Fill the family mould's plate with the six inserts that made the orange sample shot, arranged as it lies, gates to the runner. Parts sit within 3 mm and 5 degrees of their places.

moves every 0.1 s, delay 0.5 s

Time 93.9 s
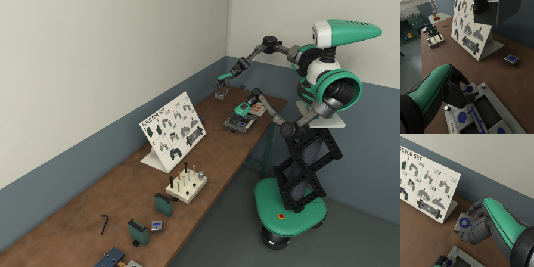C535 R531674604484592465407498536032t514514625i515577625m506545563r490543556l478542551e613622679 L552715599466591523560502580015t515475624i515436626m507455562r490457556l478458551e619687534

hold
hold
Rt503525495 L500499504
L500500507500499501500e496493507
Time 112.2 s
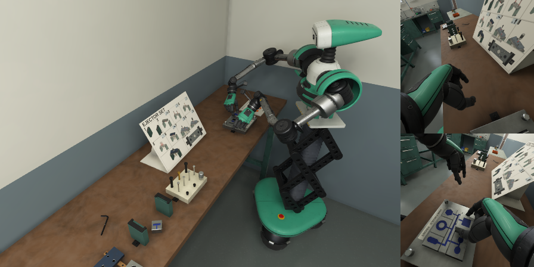C535 R559716612535591476447497415022t516521624i515573625m506545563r490542556l478542551e620643683 L552709566464591519551502586025t515481624i515425625m507457574r490460566l479461560e602672497

R502505499495500493500
R501506500494500491500t501518495i503481495r500501499
R500507500494500491500
R500505500
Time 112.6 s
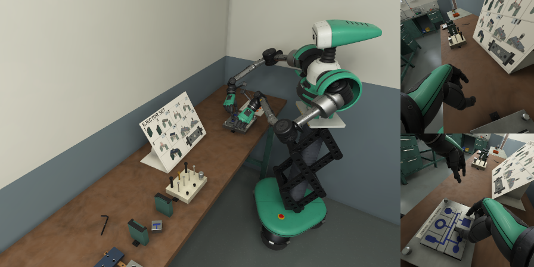C535 R558719613536590476448498414022t516521624i515573625m506545563r490542556l478542551e619645682 L552710566464591519551502586025t515481624i515425625m507457574r490460566l479461560e602672497

R501502499499500498500
hold
hold
hold
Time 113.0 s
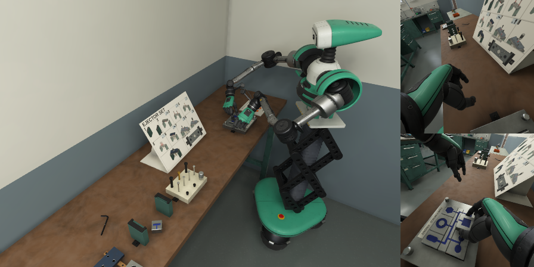C535 R559722612544585470448497415022t515521624i515572625m506545563r490542556l478542551e616649679 L552709566464591519551502586025t515481624i515425625m507457574r490460566l479461560e602672497

Rt500514497i501486497
R502501499t500505499i500495499
Rt500499500i500501500
Rt500499500i501501500
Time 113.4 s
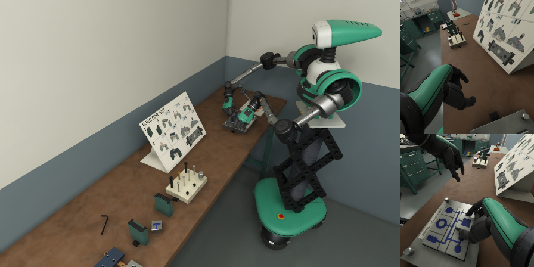C535 R558722613547582469447498415023t516521624i515572625m506545563r490543556l478542551e616649678 L552709567464591519551502586025t515481624i515425625m507457574r490460566l479461560e602672497

R502500500t500498500i501501500
R501498500t500497500i501503500
R500493498501500502500t500493500i500506500m500500502r500499501l500499501
R498489495503500505500t500494500i500506500m500499506r500499502l500499504
R494490490504500507500r500498506l500499503
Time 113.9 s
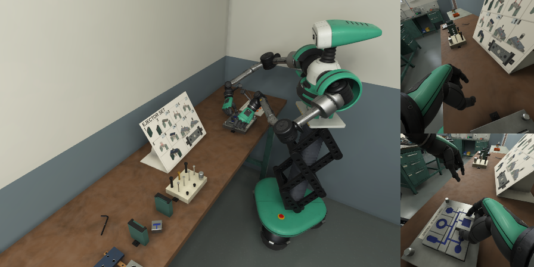C535 R559722612547582469448498415024t516520624i515573625m506545563r490543556l478542551e616649678 L552709566464591519551502586025t515481624i515425625m507457574r490460566l479461560e602672497

R491495484505500507500m500500506r500499504l501499505
R491501484505500507500m500500506l501499504
R494507487504500506500r500500502l501499504e493497495
R497509494m500500503
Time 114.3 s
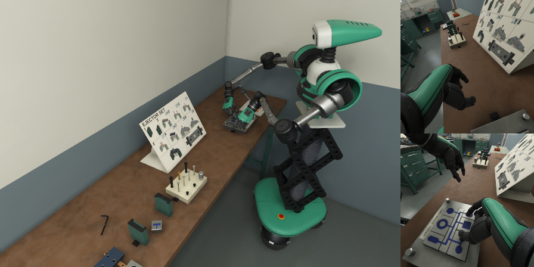C535 R559720612546584470448498415030t516516624i516577625m506545564r490542556l478541552e616647679 L552709566464591519551502586025t515481624i515425625m507457574r490460566l479461560e602672497

R499508498r500500502
Rm500500501r500500502l500500501
Rr500500502
Rt498500501r500500502
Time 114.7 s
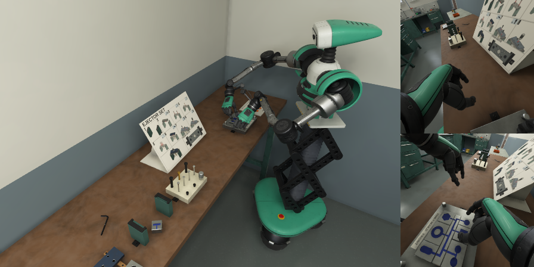C535 R555720606537590475448498415034t515513624i516580625m506544572r490541561l479540557e614646678 L552709566464591519551502586025t515481624i515425625m507457574r490460566l479461560e602672497

Rr500500502
Rt498498501i500503500
R500497501t498491500i500509500
R501491502t498486499i500511500
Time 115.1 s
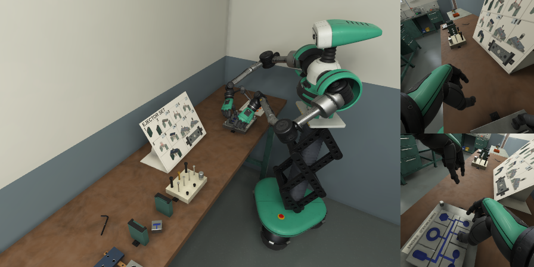C535 R555722605535591476448498415034t516513624i516580625m506544574r490541564l479539559e613646677 L552709566464591519551502586025t515481624i515425625m507457574r490460566l479461560e602671497

R500482509
R501476519t500496500
R502471533
R502467544
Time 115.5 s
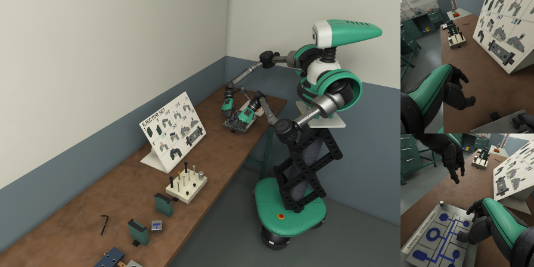C535 R555722605535591477448498414038t515511625i515584625m506544574r490541566l479539559e613646677 L552709566464591519551502586025t515481624i515425625m507457574r490460566l479461560e602671497

R503467551e520484516
R502469552e518485513
R502473547e516489510
R502477539e512492507
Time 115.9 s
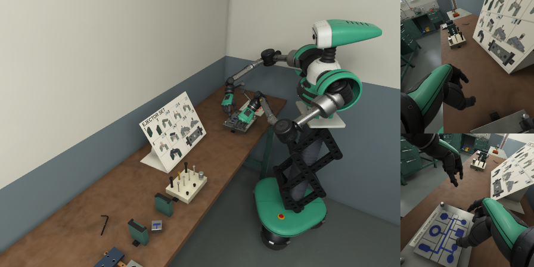C535 R555712613535591476448498415052t514501624i515592625m506544574r490541566l479539559e618642682 L552709566464591519551502586025t515481624i515425625m507457574r490460566l479461560e602671497

R501483528
R500489518
R500494509
hold
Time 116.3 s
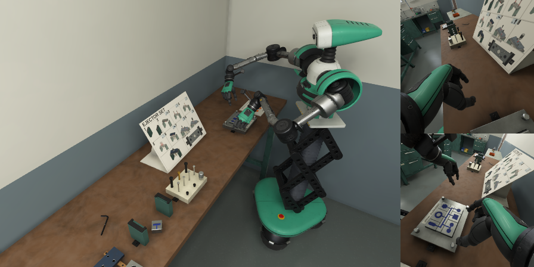C535 R555700634535591476448497415051t514501625i515592625m506544574r490541566l479539559e626637688 L552709567464591519551502586025t515481624i515425625m507457574r490460566l479461560e602671497

hold
hold
hold
hold
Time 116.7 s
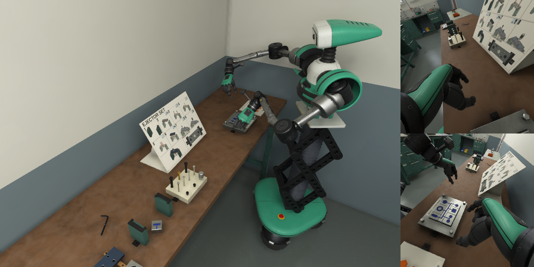C535 R555694643535591476448498415051t514501625i515592625m506544574r490541566l479539559e628635689 L552709566464591519551502586025t515481624i515425625m507457574r490460566l479461560e602671497

R500500499
hold
hold
hold
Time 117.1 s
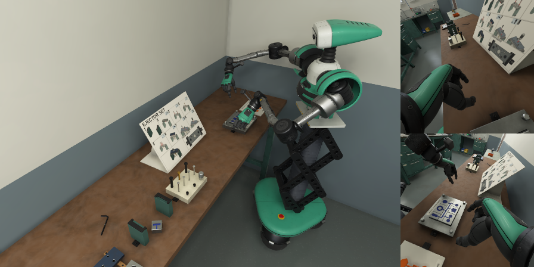C535 R555694643535591476448498415051t514501625i515592625m506544574r490541566l479539559e628635689 L552709566464591519551502586025t515481624i515425625m507457574r490460566l479461560e602671497

hold
hold
hold
hold
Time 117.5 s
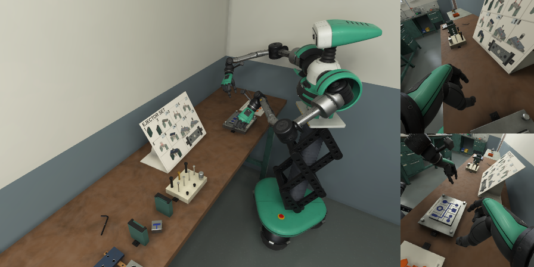C535 R555694642535591476448498415051t514501625i515592625m506544574r490541566l479539559e628635689 L552709566464591519551502586025t515481624i515425625m507457574r490460566l479461560e602671497

done
